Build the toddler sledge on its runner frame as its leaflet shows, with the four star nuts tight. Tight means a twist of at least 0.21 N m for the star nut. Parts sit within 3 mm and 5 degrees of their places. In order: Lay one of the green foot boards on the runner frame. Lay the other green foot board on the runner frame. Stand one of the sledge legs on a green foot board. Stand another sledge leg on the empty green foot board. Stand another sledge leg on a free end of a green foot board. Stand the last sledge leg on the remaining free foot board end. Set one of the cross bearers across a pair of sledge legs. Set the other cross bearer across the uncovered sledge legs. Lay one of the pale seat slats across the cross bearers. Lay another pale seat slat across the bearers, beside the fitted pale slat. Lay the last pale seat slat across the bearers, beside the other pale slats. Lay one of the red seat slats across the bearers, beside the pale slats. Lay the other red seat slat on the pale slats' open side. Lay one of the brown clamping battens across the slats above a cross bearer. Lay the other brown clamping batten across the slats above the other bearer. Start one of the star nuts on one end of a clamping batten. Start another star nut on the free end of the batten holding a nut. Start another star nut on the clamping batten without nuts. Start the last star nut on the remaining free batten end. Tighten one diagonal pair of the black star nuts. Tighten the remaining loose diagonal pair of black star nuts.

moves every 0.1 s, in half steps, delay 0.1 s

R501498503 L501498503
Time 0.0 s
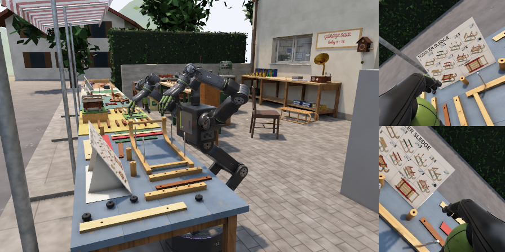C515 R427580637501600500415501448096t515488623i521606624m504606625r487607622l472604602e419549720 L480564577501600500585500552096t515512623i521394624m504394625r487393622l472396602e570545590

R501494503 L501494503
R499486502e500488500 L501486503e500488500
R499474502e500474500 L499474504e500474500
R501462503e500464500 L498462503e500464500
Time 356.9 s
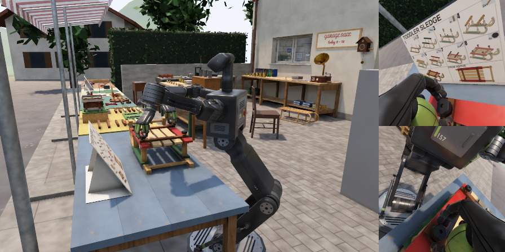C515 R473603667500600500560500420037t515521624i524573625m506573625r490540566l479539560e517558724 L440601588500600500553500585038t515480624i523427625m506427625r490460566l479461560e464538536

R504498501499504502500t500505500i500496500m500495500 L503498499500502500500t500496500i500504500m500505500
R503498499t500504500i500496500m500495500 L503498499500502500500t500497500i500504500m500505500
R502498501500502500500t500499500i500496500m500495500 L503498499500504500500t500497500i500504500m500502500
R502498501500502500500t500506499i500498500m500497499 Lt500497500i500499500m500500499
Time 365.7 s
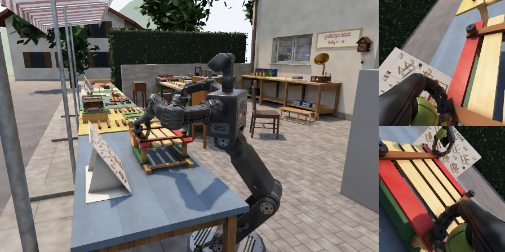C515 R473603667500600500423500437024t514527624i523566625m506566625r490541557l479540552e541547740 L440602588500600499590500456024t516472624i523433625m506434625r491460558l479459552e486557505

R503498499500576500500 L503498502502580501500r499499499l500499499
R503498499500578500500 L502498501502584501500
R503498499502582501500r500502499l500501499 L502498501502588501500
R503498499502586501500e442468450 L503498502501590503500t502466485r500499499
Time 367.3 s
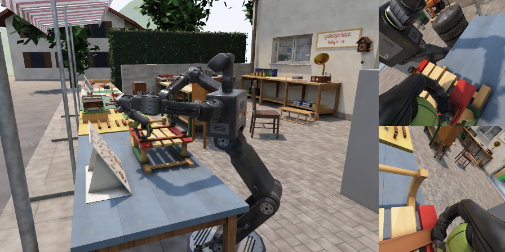C515 R473603667500600500538500593024t514527624i523566625m507566625r490543556l478542550e510527695 L439602588501600501401500511024t516472624i524433625m506434625r490458556l478458551e460549536

Rt508536485m499483493 L504496501
Rt507535486i498482494m499484493 Lt500469487i498518494
Rt503518495i499491498m499492497 L504496501497500501500t500484495i499509497m500508497
R502498501500498500500t499500500i499500500m501500500 L504494501t501500500i500499500m500499500
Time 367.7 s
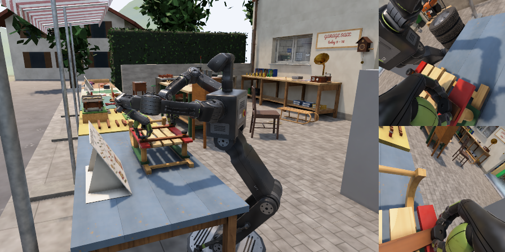C515 R473603667500600500539500592025t515527624i523566625m506566625r490543556l478542550e510527695 L439602588500600501401500513024t516472624i524433625m506434625r490457556l478458551e460549536

Rt499498500i500502500m501502500 L503494499497498501500t500502500i499497500m500498500
R502498501500496500500t499496500i500504500m501504500 Lt500503500i499495500m500496500
Rt500493500i500507500m500508500r500498502l500499502 L503496499500498500500t499507500i499493500m500493500r500501502l500501502
R504498501500496500500t501493500i500506500r500499504l500499503 L504498498500496500500t499507500m500493500r500503504l500501503
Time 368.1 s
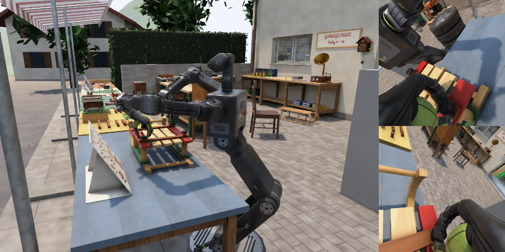C515 R473603667500600500537500593032t514523624i523570625m507569625r490543556l478542550e510527695 L439602588500600500401500512032t516476624i524429625m506430625r490457556l478458551e460549536

R504496501502480501500t501497500i500502500m499503500r500498507l501498506 L503498499500484500500t499504500i500499500m500497500r500502506l501502506e504496493
R502496501502456501500t501500500l501499503 L504498501500464500500r500500504l500501504
R503498502500430500500t501502500r500500504l501498503e518482517 L504496501499444502500r500500503l500500503
R504498501500408500500r500500502l501499503 L504496501498426499500r500500502l500500502
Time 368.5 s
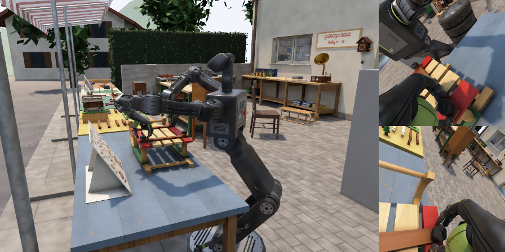C515 R473603667500600500515500599040t515519624i523574625m506574625r490541563l478540556e511526696 L440602588500600500400500493041t515481624i523426625m506425625r490459562l478460556e461549534

R504498501501398498500t500501500r500500502l500499504 L503496499498416499500r500500502
R502498501501396498500l500500502e539490557 L503498499500416500500r500500502e540510440
R502498501500396500500r500500501l500500501 L502498501500416500500r500500502l500500501
R503496502500396500500r500499501 L503498502501414498500
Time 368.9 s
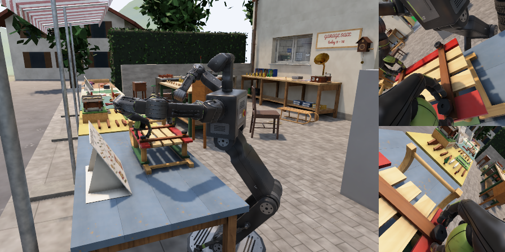C515 R473603667501600500443500582039t515520624i523573625m506574625r490541565l478539559e518522706 L440602587500600500422500437040t515481624i523426625m506426625r490459565l478460558e468551523

R503498502500396500500e561516586 L504496501500414500500
R503498502500394500500 L504496501500414500500l501501501
R503498502500400500500e565530576 L503498502500418500500
R503500502499408502500e558524557 L503498502501424498500
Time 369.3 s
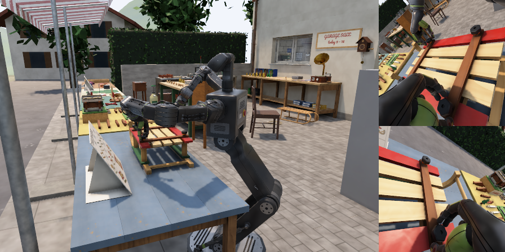C515 R473603666501600501402501517039t515520624i523573625m506574625r490540566l479539559e531525723 L440602588500600500476500403040t515481624i523426625m506426625r490460566l479461559e479555510

R501500503499414502500e549514539 L504498501501430498500
R501498503498424499500 L503498499500440500500
R501496503498434499500 L502498501500446500500
R499498502499436502500 L503496502500448500500
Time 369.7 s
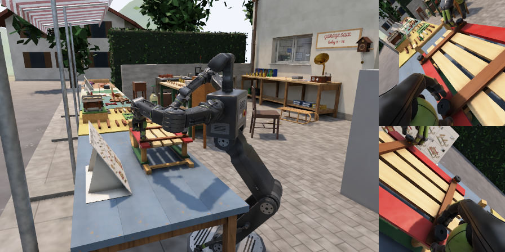C515 R473603666501600501409501458039t515520624i523573625m506574625r490540566l479539559e541529732 L440602588500600500524500403040t515481624i523426625m506426625r490460566l479461560e487560503

R501498503499434502500e496574531 L503498502500446500500
R503498502500432500500e486600532 L503498502500444500500
R502500504500428500500e477608521 L503498502498442499500
R501500503500416500500e460602500 L503498502498432499500
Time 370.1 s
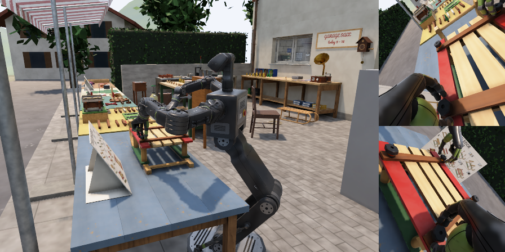C515 R473603667500600500440500420039t515520624i523573625m506574625r490540566l479539559e541543738 L440602588500600500561500421040t515481624i523426625m506426625r490460566l479461560e490562502

R502500501501402498500 L503498502498422499500
R503500499503394499500 L502496501500416500500e465466527
R503498499502394501500 L502496501500414500500
R503498499500394500500e427508440 L502496501500412500500
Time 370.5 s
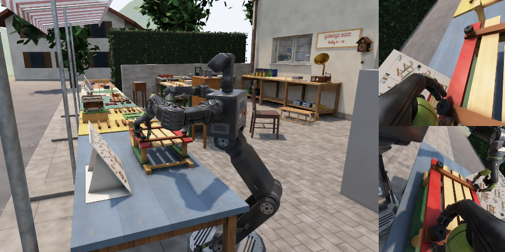C515 R473603667500600500508500400039t515520624i523573625m506574625r490540566l479539559e530559735 L440602588500600500594500467040t515481624i523426625m506426625r490460566l479461560e486558504

R502498501500398500500e429490434 L503498502499416497500
R502496501502432501500 L503498502498446499500
L503496502498480499500
L506500502498496499500
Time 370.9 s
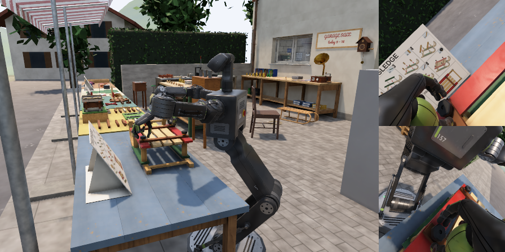C515 R473603667500600499562499422039t515520624i523573625m506574625r490540566l479539559e517560724 L440602588499600500599500515040t515481624i523426625m506426625r490460566l479461560e476548515

R504498501
hold
hold
hold
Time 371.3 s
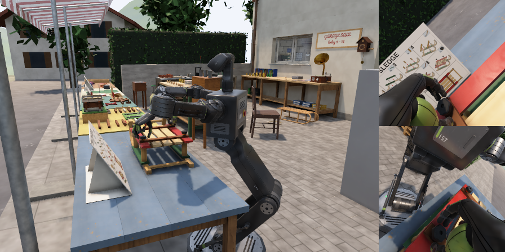C515 R473603667500600500562500422039t515520624i523573625m506574625r490540566l479539559e517560724 L440602588500600500599500515040t515481624i523426625m506426625r490460566l479461560e475548515

hold
L503496502
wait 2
L502498501
hold
Rt500505500i501495500m500496500 Lt500496500i500505500m501504500
L503500499500502500500
